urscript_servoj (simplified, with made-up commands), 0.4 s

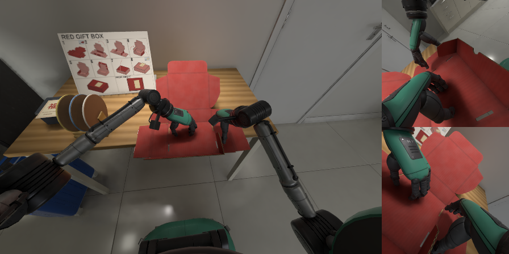R joints 15 22 -12 125 16 -87 17, 481 -180 808, -1 2 -100, 99 11 -1, 93, tips 15 -7 125, 21 99 126, 4 102 125, -12 102 122, -28 101 104. L joints 60 22 -58 84 76 -70 -45, 503 -28 777, 1 0 -100, 1 100 0, 47, tips 15 -16 124, 21 -78 125, 4 -78 125, -12 -79 122, -28 -81 109. Torso joints 204. Base. Camera 156 -10 1246, 63 -9 -77, -12 -99 2
right: servoj([0.2685, 0.3835, -0.2065, 2.1754, 0.2842, -1.5268, 0.3025])
right: rq_move(9)
right: set_thumb([0.015, -0.007, 0.125])
right: set_index([0.021, 0.099, 0.126])
right: set_middle([0.004, 0.102, 0.125])
right: set_ring([-0.012, 0.102, 0.122])
right: set_little([-0.028, 0.101, 0.104])
left: servoj([1.0390, 0.3791, -1.0129, 1.4580, 1.3333, -1.2224, -0.7885])
left: rq_move(130)
left: set_thumb([0.015, -0.016, 0.124])
left: set_index([0.021, -0.078, 0.125])
left: set_middle([0.004, -0.078, 0.125])
left: set_ring([-0.012, -0.079, 0.122])
left: set_little([-0.028, -0.081, 0.109])
set_torso([0.204])
set_base([0.000, 0.000, 0.0000])

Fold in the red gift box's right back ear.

right: servoj([0.3365, 0.5059, 0.0441, 1.8686, 0.7572, -1.3925, -0.0571])
right: rq_move(32)
right: set_thumb([0.015, -0.002, 0.125])
right: set_middle([0.004, 0.097, 0.125])
right: set_ring([-0.013, 0.097, 0.122])
right: set_little([-0.028, 0.098, 0.106])
left: servoj([1.0385, 0.3705, -1.0270, 1.4392, 1.3207, -1.2248, -0.7892])
left: rq_move(121)
left: set_thumb([0.014, -0.016, 0.125])
left: set_index([0.022, -0.084, 0.126])
left: set_middle([0.004, -0.079, 0.126])
left: set_ring([-0.012, -0.078, 0.122])
left: set_little([-0.027, -0.081, 0.109])
set_base([0.000, 0.000, -0.0001])
